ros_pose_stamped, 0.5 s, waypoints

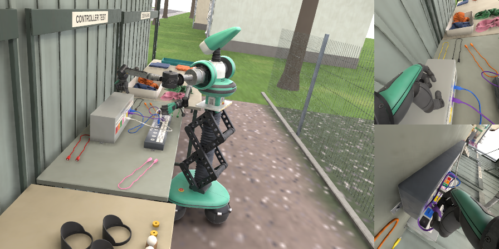R 326 216 896, 91 32 -25, -36 92 -13, 2, tips 19 34 106, 18 57 108, 7 45 63, -10 43 56, -22 42 51. L 484 412 1040, -16 -26 -95, -87 50 1, 14, tips 17 -26 106, 17 -68 108, 6 -43 74, -10 -41 66, -21 -39 60. Base. Camera -731 2049 1646, 38 -85 -36, -88 -45 13
right_pose: {position: {x: 0.3257, y: 0.2157, z: 0.8963}, orientation: {x: -0.186, y: 0.770, z: 0.061, w: 0.608}}
right_gripper: {position: 0.0024}
right_thumb: {thumb_x: 0.0188, thumb_y: 0.0338, thumb_z: 0.1060}
right_index: {index_x: 0.0184, index_y: 0.0575, index_z: 0.1079}
right_middle: {middle_x: 0.0066, middle_y: 0.0448, middle_z: 0.0630}
right_ring: {ring_x: -0.0102, ring_y: 0.0434, ring_z: 0.0561}
right_little: {little_x: -0.0220, little_y: 0.0420, little_z: 0.0509}
left_pose: {position: {x: 0.4838, y: 0.4123, z: 1.0405}, orientation: {x: 0.494, y: -0.856, z: 0.074, w: 0.135}}
left_gripper: {position: 0.0145}
left_thumb: {thumb_x: 0.0173, thumb_y: -0.0261, thumb_z: 0.1060}
left_index: {index_x: 0.0173, index_y: -0.0678, index_z: 0.1076}
left_middle: {middle_x: 0.0062, middle_y: -0.0433, middle_z: 0.0743}
left_ring: {ring_x: -0.0099, ring_y: -0.0406, ring_z: 0.0660}
left_little: {little_x: -0.0211, little_y: -0.0393, little_z: 0.0598}
base: {forward: 0.0000, left: 0.0000, turn_left: 0.000}

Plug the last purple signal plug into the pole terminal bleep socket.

right_pose: {position: {x: 0.3270, y: 0.2169, z: 0.8893}, orientation: {x: -0.178, y: 0.772, z: 0.066, w: 0.607}}
right_gripper: {position: 0.0000}
right_thumb: {thumb_x: 0.0199, thumb_y: 0.0531, thumb_z: 0.0949}
right_index: {index_x: 0.0224, index_y: 0.0395, index_z: 0.0959}
right_middle: {middle_x: 0.0066, middle_y: 0.0458, middle_z: 0.0620}
right_ring: {ring_x: -0.0102, ring_y: 0.0434, ring_z: 0.0551}
right_little: {little_x: -0.0216, little_y: 0.0421, little_z: 0.0509}
left_pose: {position: {x: 0.4840, y: 0.4124, z: 1.0404}, orientation: {x: 0.494, y: -0.856, z: 0.074, w: 0.135}}
left_gripper: {position: 0.0146}
left_thumb: {thumb_x: 0.0173, thumb_y: -0.0259, thumb_z: 0.1060}
left_index: {index_x: 0.0172, index_y: -0.0677, index_z: 0.1076}
left_middle: {middle_x: 0.0062, middle_y: -0.0433, middle_z: 0.0744}
left_ring: {ring_x: -0.0100, ring_y: -0.0407, ring_z: 0.0659}
left_little: {little_x: -0.0209, little_y: -0.0393, little_z: 0.0600}
base: {forward: -0.0001, left: 0.0002, turn_left: 0.000}
